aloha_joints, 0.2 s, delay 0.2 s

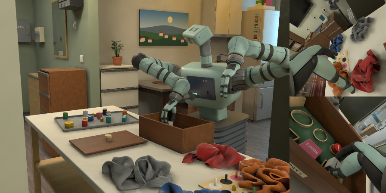R joints 119 30 -95 118 96 -101 155, 441 33 62, 0 0 -100, 99 -12 0, 24, tips 12 20 105, 17 56 105, 4 57 106. L joints 118 102 -83 110 113 -93 79, 519 385 262, 0 0 -100, -96 -27 0, 81, tips 13 10 103, 18 -89 104, 3 -90 105. Torso joints 163. Base. Camera 1515 948 442, -69 -70 -17, -71 70 0
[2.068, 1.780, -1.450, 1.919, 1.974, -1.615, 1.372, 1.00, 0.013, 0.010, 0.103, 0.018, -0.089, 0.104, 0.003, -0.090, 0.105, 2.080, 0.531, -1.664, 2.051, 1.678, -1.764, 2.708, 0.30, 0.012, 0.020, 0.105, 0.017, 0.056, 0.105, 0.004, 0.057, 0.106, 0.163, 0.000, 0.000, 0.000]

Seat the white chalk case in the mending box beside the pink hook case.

[2.067, 1.780, -1.451, 1.919, 1.973, -1.614, 1.371, 1.00, 0.013, 0.010, 0.103, 0.018, -0.089, 0.104, 0.003, -0.090, 0.105, 2.071, 0.529, -1.668, 2.051, 1.663, -1.760, 2.710, 0.11, 0.013, 0.036, 0.100, 0.017, 0.046, 0.102, 0.004, 0.050, 0.103, 0.163, 0.000, 0.000, 0.000]
